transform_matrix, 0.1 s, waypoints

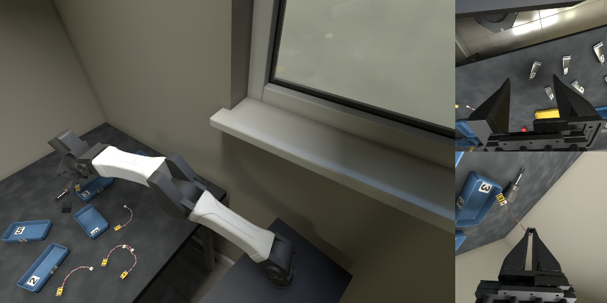R 718 -24 944, 85 17 -50, 29 65 70, 7. L 271 332 929, 2 -1 -100, -2 100 -1, 75. Camera 12 -58 1510, 51 -51 -70, -71 -71 0
right matrix: -0.447 0.285 0.848 0.718 0.738 0.654 0.169 -0.024 -0.506 0.701 -0.503 0.944; gripper: 0.007
left matrix: -1.000 -0.016 0.019 0.271 -0.016 1.000 -0.008 0.332 -0.019 -0.008 -1.000 0.929; gripper: 0.075

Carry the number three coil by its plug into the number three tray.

right matrix: -0.448 0.286 0.847 0.713 0.737 0.654 0.169 -0.027 -0.506 0.700 -0.503 0.902; gripper: 0.004
left matrix: -1.000 -0.018 0.016 0.271 -0.018 1.000 -0.010 0.332 -0.016 -0.010 -1.000 0.929
